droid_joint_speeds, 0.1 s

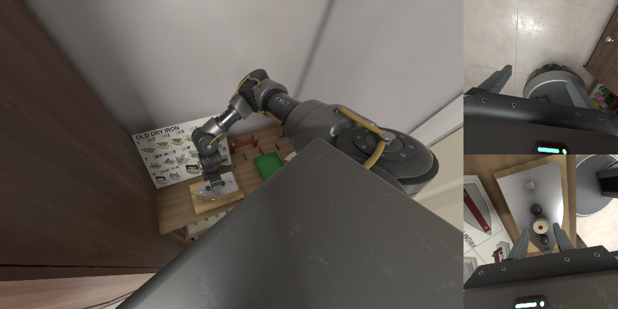R joints 74 26 -117 106 -61 -22 96, 409 -198 903, 0 0 -100, -94 34 0, 49. L joints 0 4 129 38 3 -41 118, -57 452 570, 0 0 -100, 93 -36 0, 110. Torso joints 923. Base. Head -40 55. Camera 105 -46 1608, 44 -37 -82, -64 -77 0

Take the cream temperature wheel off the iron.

[-0.12, -0.01, -0.02, -0.14, 0.11, -0.05, -0.14, 0.56, 0.00, 0.00, 0.00, 0.00, 0.00, 0.00, 0.00, 0.00, 0.000, 0.000, 0.000, 0.00, 0.00, 0.00]
